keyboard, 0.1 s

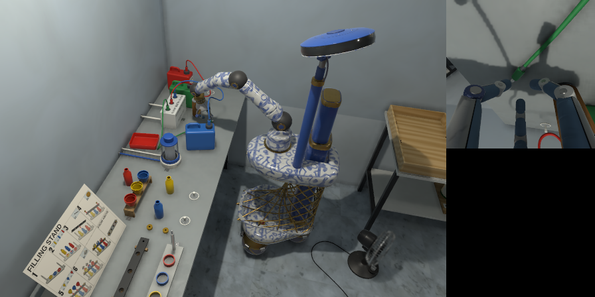R -59 1355 1779, 26 93 24, -64 -2 77, 37, tips 0 -26 147, 23 13 147, -23 13 147. Base. Camera 1415, 2 68 74, 100 -3 0

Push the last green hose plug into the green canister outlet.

> f1
